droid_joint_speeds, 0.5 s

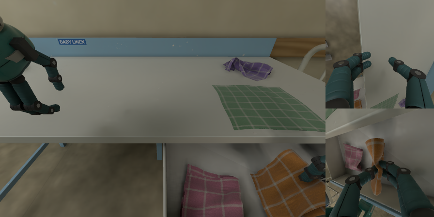R joints 66 84 -100 108 -66 25 -75, 367 -306 772, 13 46 -88, -1 -89 -46, 0, tips 0 -10 147, 12 5 148, -12 6 147. L joints 104 70 -115 121 -121 49 87, 476 238 902, 43 0 -90, 90 0 43, 40, tips 0 29 146, 12 -28 146, -12 -27 146. Torso joints 484. Base. Head 0 34. Camera 197 0 1059, 83 0 -56, 0 -100 0

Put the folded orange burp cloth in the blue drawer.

[-0.23, -0.05, 0.13, -0.24, 0.22, 0.05, -0.38, 1.00, 0.000, 0.000, 0.000, 0.000, 0.000, 0.000, 0.000, 0.000, 0.000, 0.00, 0.00, 0.00, 0.00, 0.00, 0.00, 0.00, 0.69, 0.000, 0.000, 0.000, 0.000, 0.000, 0.000, 0.000, 0.000, 0.000, 0.000, 0.000, 0.000, 0.000, 0.00, 0.00]
